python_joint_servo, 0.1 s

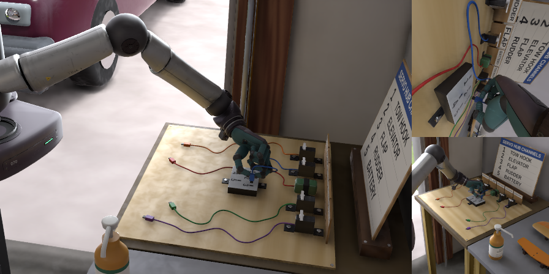R joints -39 69 15 64 89 -71 -127, 620 309 48, 28 -82 -50, 93 36 -7, 0, tips 19 36 106, 18 58 108, 6 37 76, -10 41 58, -21 40 52. Torso joints 754. Camera 1027 -842 833, -37 79 -48, 89 45 4
arm.servo_j([-0.680, 1.206, 0.270, 1.113, 1.556, -1.242, -2.224])
arm.gripper.move(0.000)
arm.move_thumb(0.019, 0.036, 0.106)
arm.move_index(0.018, 0.058, 0.108)
arm.move_middle(0.006, 0.037, 0.076)
arm.move_ring(-0.010, 0.041, 0.058)
arm.move_little(-0.021, 0.040, 0.052)
torso.move(0.754)

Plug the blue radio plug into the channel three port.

arm.servo_j([-0.688, 1.226, 0.266, 1.091, 1.559, -1.258, -2.211])
arm.move_thumb(0.020, 0.054, 0.094)
arm.move_index(0.023, 0.040, 0.096)
arm.move_middle(0.006, 0.037, 0.077)
